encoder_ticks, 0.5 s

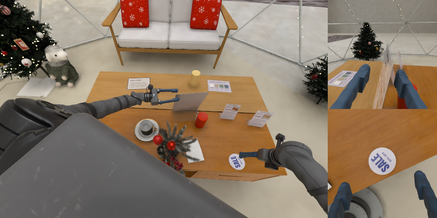R joints 28 49 -55 107 70 -90 63, 470 -262 702, 20 4 -98, 21 -98 0, 110. L joints 18 41 -41 60 -29 61 24, 586 261 759, 62 -78 -1, -77 -61 -18, 44. Camera 80 38 1414, 47 30 -83, 53 -85 0
2371,2604,1421,3266,2843,1028,2765,110,2254,2511,1585,2730,1723,2739,2320,44

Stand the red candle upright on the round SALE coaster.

2371,2604,1421,3266,2843,1028,2765,110,2331,2650,1423,2966,1692,2353,2672,44
